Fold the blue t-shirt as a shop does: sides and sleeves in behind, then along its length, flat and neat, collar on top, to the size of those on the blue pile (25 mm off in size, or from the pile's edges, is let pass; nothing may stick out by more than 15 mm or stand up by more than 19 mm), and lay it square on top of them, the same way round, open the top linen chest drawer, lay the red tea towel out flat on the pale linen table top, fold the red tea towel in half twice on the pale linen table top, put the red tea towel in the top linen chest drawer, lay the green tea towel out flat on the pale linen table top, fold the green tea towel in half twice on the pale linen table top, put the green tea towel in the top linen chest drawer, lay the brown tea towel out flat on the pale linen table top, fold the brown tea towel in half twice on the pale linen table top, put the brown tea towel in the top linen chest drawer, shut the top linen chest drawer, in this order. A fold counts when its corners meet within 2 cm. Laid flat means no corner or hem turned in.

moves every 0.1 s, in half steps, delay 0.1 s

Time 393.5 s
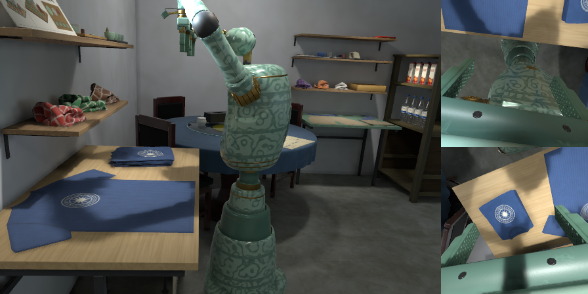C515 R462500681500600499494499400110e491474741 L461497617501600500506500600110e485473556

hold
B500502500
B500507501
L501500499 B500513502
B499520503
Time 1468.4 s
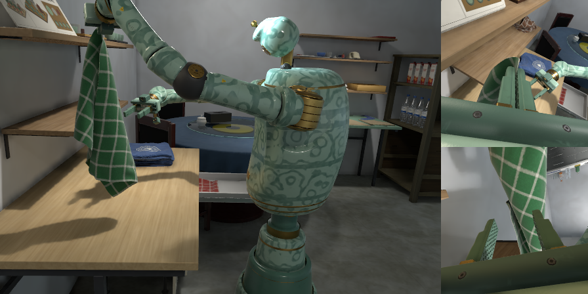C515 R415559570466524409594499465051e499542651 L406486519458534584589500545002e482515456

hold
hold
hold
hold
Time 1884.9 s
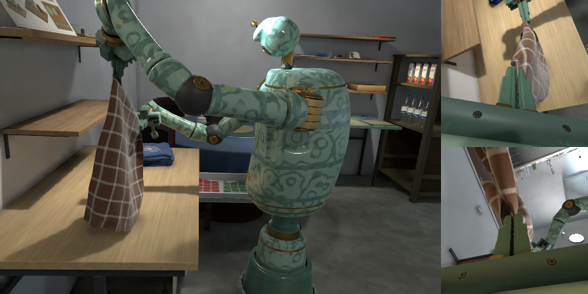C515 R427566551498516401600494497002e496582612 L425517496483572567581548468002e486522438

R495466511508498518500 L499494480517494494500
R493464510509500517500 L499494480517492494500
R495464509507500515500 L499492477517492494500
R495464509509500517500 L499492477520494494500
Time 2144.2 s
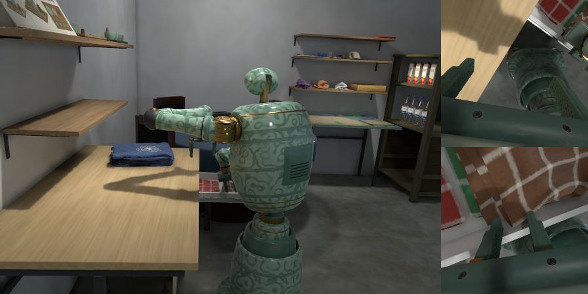C515 R526686691528596501596472502035e567611730 L483625661499600500593501537110e429569613

R500520500
R500518500
R501518499
hold
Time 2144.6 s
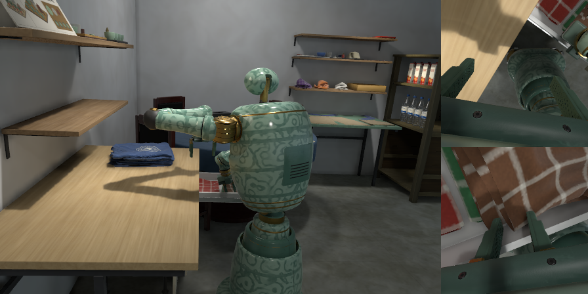C515 R526690691528596501596472502035e567614728 L483625661499600500593501537110e429569613

hold
R500500500
hold
hold
R503500500500500500495
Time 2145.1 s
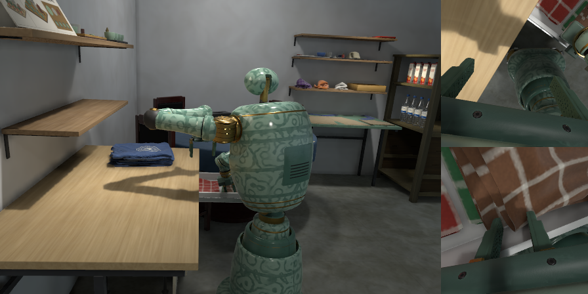C515 R526691691528596501596472502035e567614728 L483625661499600500593501537110e429569613

R506500500500500500490
R506500500
R506502500500500500496
R507502498
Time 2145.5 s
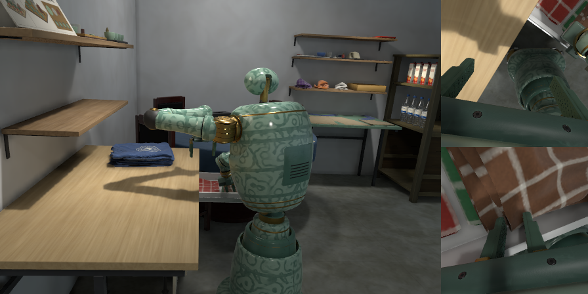C515 R527692691528596501596472502021e568614728 L483625661499600500593501537110e429569613

R507500498500500500496
R506500500
R504500501500500500496
R506500500
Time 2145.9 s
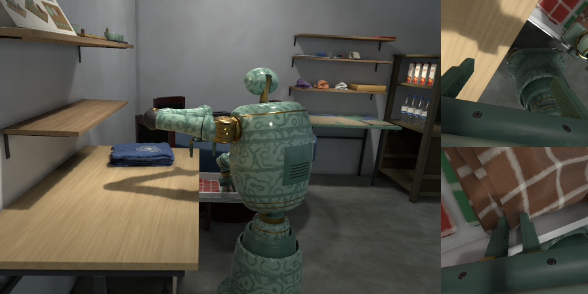C515 R528692691528596501596472502013e569614729 L483625661499600500593501537110e429569613

R506500500500500500496
R506500500
R504500498
hold
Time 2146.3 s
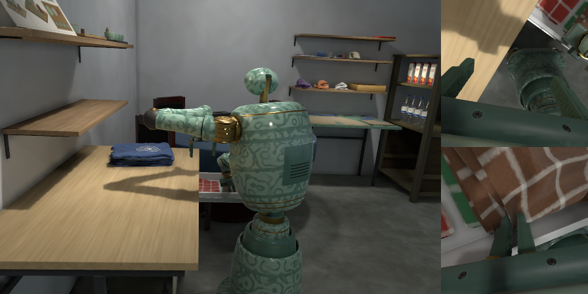C515 R529692691528596501596472502009e569614729 L483625661499600500593501537110e429569613

hold
R500500500500500500497
R503500500
hold
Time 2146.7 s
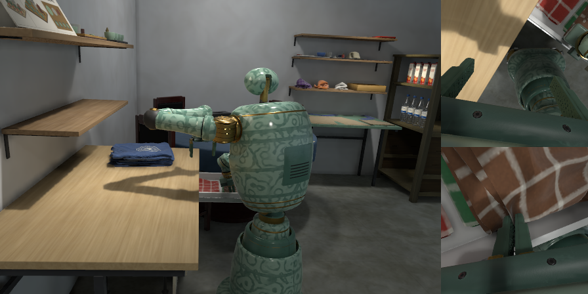C515 R529692691528596501596472502004e570614729 L483625661499600501593501537110e429569613

hold
R503500500
hold
hold
hold
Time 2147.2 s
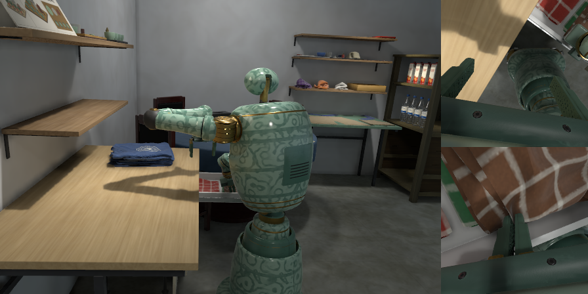C515 R529692691528596501596472502004e570614729 L483625661499600501593501537110e429569613

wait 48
R497500500
R494502500
R493502499
R493500499
R494500500
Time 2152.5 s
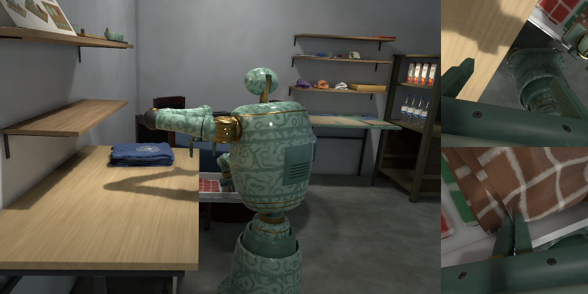C515 R528692691528596501596472502004e569614729 L483625661499600500593501537110e429569613

R494500500
R493502499
R493502499
R494500500
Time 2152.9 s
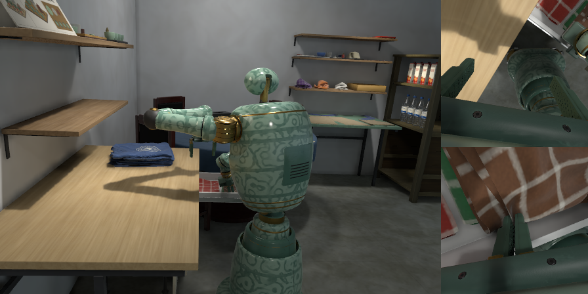C515 R527692691528596501596472502004e568615728 L483625661499600501593501537110e429569613

R494500500
hold
hold
hold
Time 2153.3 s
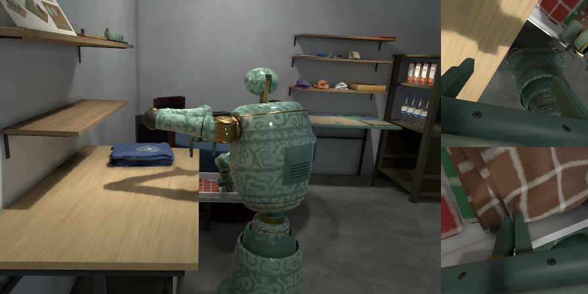C515 R526692691528596501596472502004e567615728 L483625661499600501593501537110e429569613

R501496499
R503492500
R503490503
R501488501
R501488501
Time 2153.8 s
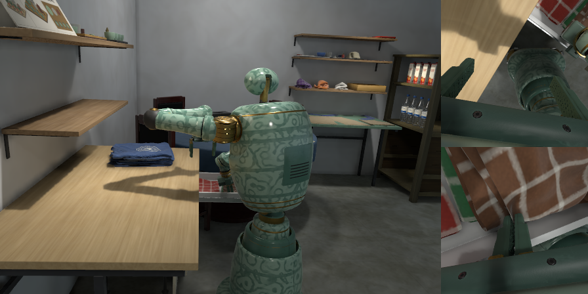C515 R526691691528596501596472502003e568613729 L483625661499600500593501537110e429569613

R500488500
R499486501500500500495
R499486501
R500486500
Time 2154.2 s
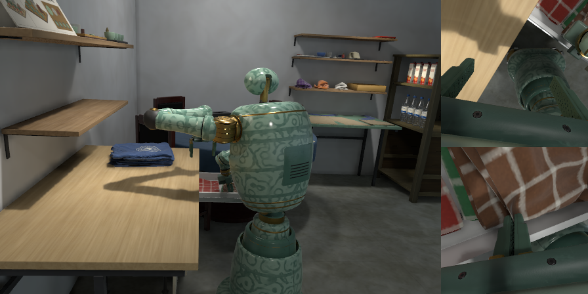C515 R526688691528596501596472502002e567612730 L483625661499600500593501537110e429569613

R500488500
R499492501
hold
hold
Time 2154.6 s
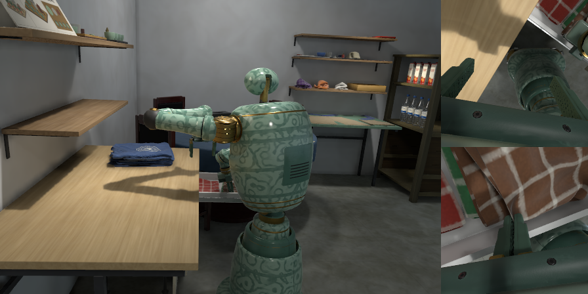C515 R526686692528596501596472502002e567611730 L483625661499600500593501537110e429569613

R501500499
hold
R499500499
R494500500
R492500500
R490500499500500497500
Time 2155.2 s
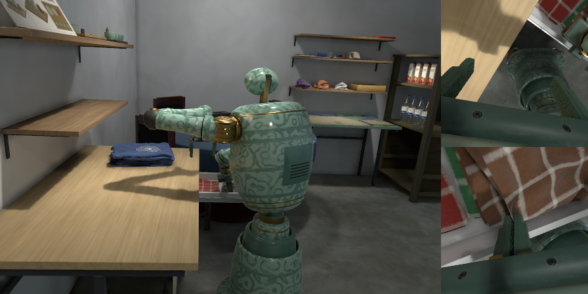C515 R525686692528596501596472502002e566611730 L483625661499600500593501537110e429569613

R490500499
R492498500
R492498500
R492500500
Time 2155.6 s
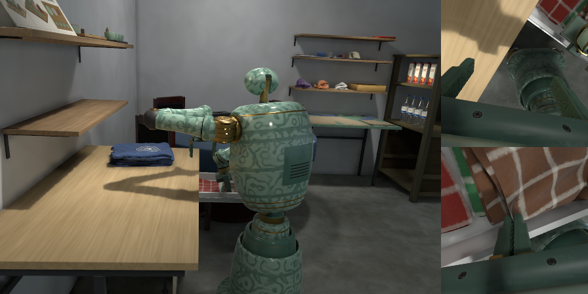C515 R523686692529596501596471502002e564611728 L483625661499600500593501537110e429569613

R492500500501500499500
R492500500
R492500500
R492500500499500499500
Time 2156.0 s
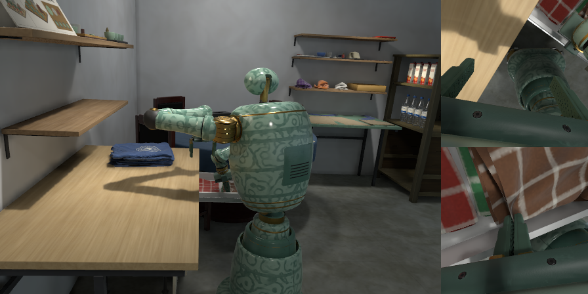C515 R521687692530595501595470502002e563611727 L483625661499600500593501537110e429569613

R492500500
R492500500
R496500499501500499500
R499498499
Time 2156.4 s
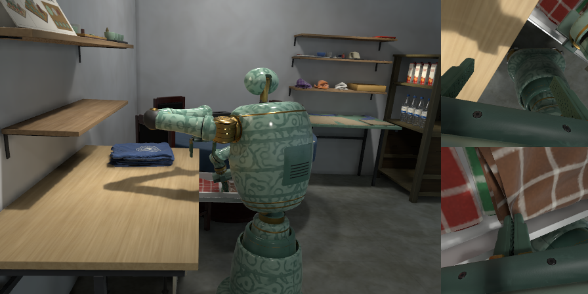C515 R519687692531595501595469502002e561611726 L483625661499600500593501537110e429569613

R500498500500500500500
hold
R501500499
hold
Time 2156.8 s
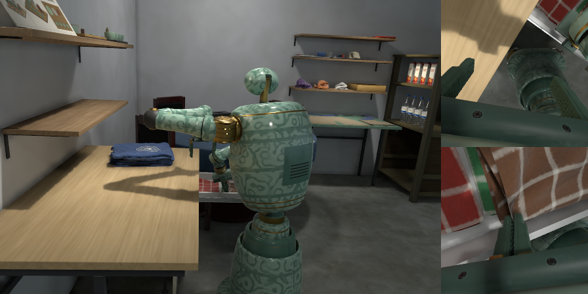C515 R519687692531595501595469502002e561611726 L483625661499600500593501537110e429569613

hold
R500504500
R500508500500500497500
R500508500
R500506500
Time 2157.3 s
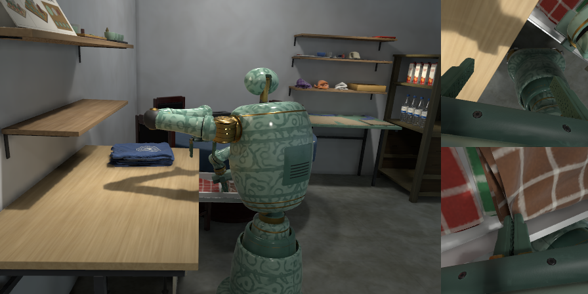C515 R519688692532595501595468502002e561611725 L483625661499600500593501537110e429569613

R500508500501500499500
R500508500
R499508499
R500508500499500499500
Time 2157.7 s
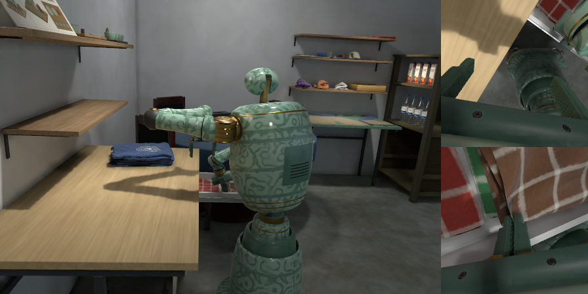C515 R519690692533594501594467502002e560612724 L483625661499600500593501537110e429569613

R501508499500500497500
R501508499
hold
hold
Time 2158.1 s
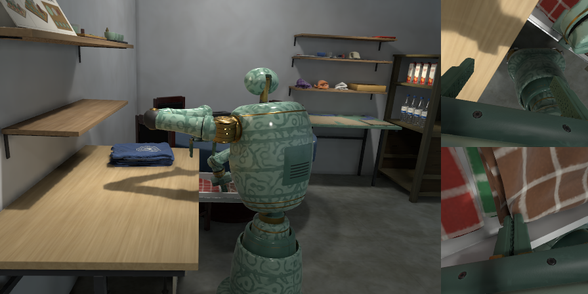C515 R519691692534594501594466502002e559613723 L483625661499600501593501537110e429569613

hold
R500500500500500500510
R501498501500500500507
hold
R503496500500500500505
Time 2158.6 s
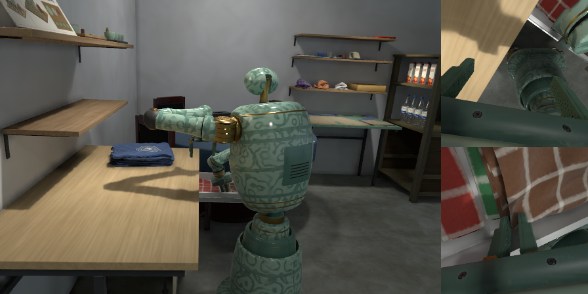C515 R519691692534594501594466502009e560613723 L483625661499600500593501537110e429569613

R504496498
R503496500
R500496500500500500503
R499494499500500500504
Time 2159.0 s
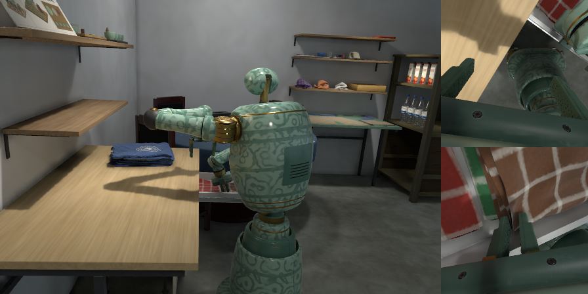C515 R519691692534594501594466502017e560613724 L483625661499600500593501537110e429569613

R497486497
R497478500500500503500
R497472500
R499472501500500503500
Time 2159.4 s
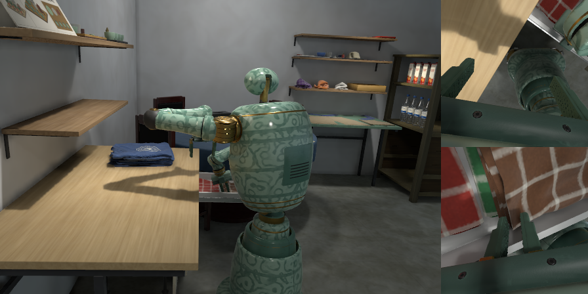C515 R519687692533594501594467502018e560610725 L483625661499600501593501537110e429569613

R499472499500500503503
R499472501499500504514
R503472514499500507500
R509474528500500511512
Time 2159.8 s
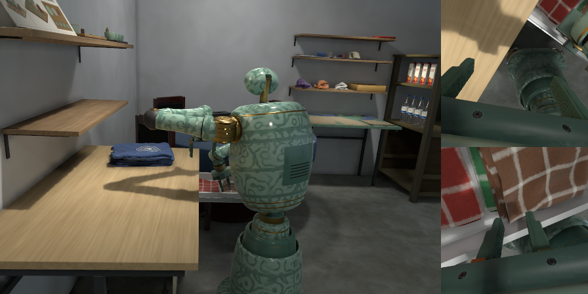C515 R518682692530595501595470502032e561607729 L483625661499600501593501537110e429569613

R511472535500500514500
R512472534499500513512
R511472532499500513500
R511474532500500511512
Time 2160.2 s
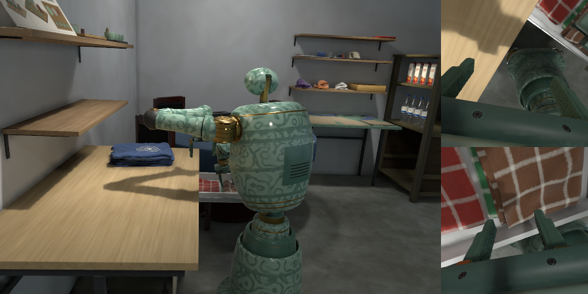C515 R520676699521598500598479502056e570603736 L483625661499600501593501537110e429569613

R512474534500500511500
R512472534499500513512
R511472535500500514500
R511474532500500511500
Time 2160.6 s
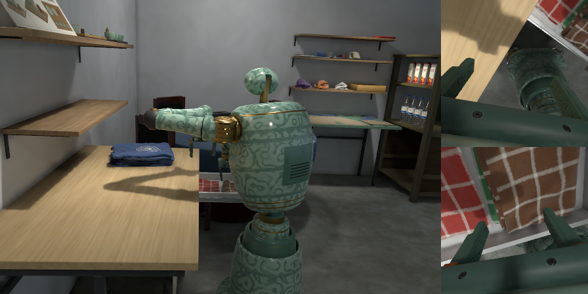C515 R523670707511599500599489502080e580600741 L483625661499600501593501537110e429569613

R506484520502500507500
R503494506500500503500
hold
hold
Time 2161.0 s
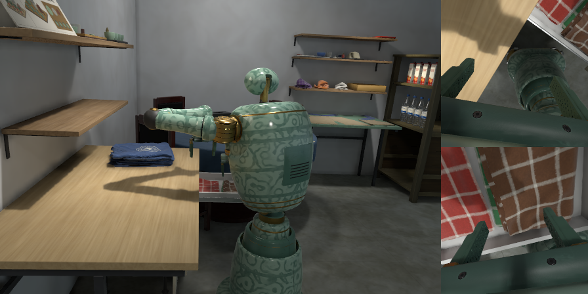C515 R524667710507600500600493502080e584599742 L483625661499600500593501537110e429569613

R509496520500500503500
R517492541500500506497
R522490549500500506500
R521490548500500506500
